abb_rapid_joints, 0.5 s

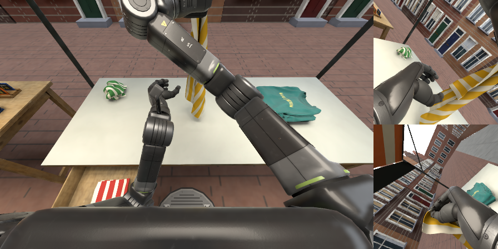R joints 82 -12 -53 72 -49 -115 144, 577 -43 1408, 96 -23 14, -23 -97 0, 0, tips 12 37 125, 21 49 125, 4 51 128, -13 46 121, -28 49 109. L joints 11 -6 -33 134 -39 -72 105, 461 58 1150, 83 -53 -18, -54 -84 0, 40, tips 15 -20 124, 21 -74 125, 4 -75 125, -13 -75 122, -27 -77 109. Torso joints 364. Base. Head 0 54. Camera 67 1 1446, 58 0 -81, 0 -100 0
T_ROB_R: MoveAbsJ [81.7,-11.5,-53.3,72.5,-49.3,-114.7,144.0], vmax, fine, tool0;
T_ROB_R: g_MoveTo 0.0;
T_ROB_R: Set_thumb [11.9,36.7,125.5];
T_ROB_R: Set_index [20.9,48.8,125.2];
T_ROB_R: Set_middle [3.6,51.1,127.6];
T_ROB_R: Set_ring [-12.8,46.4,121.1];
T_ROB_R: Set_little [-27.9,48.8,108.7];
T_ROB_L: MoveAbsJ [10.9,-6.2,-32.6,134.3,-39.5,-72.0,105.0], vmax, fine, tool0;
T_ROB_L: g_MoveTo 39.9;
T_ROB_L: Set_thumb [14.9,-19.6,123.9];
T_ROB_L: Set_index [21.0,-74.5,125.3];
T_ROB_L: Set_middle [4.3,-74.6,125.0];
T_ROB_L: Set_ring [-12.5,-75.2,121.7];
T_ROB_L: Set_little [-27.5,-76.9,109.0];
Set_torso [363.8];
Set_base [0.0,0.0,0.0];
Set_head [0.1,54.0];

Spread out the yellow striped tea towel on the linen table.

T_ROB_R: Set_thumb [16.5,56.7,119.0];
T_ROB_R: Set_index [19.8,39.1,121.3];
T_ROB_R: Set_middle [4.5,42.4,123.5];
T_ROB_R: Set_ring [-12.8,46.5,121.2];
T_ROB_R: Set_little [-27.8,48.7,108.7];
T_ROB_L: g_MoveTo 40.0;
T_ROB_L: Set_thumb [15.0,-19.4,123.9];
T_ROB_L: Set_index [21.0,-74.7,125.3];
T_ROB_L: Set_middle [4.2,-74.8,125.0];
T_ROB_L: Set_little [-27.5,-76.8,109.0];
Set_base [0.1,0.0,0.0];
Set_head [0.0,53.9];
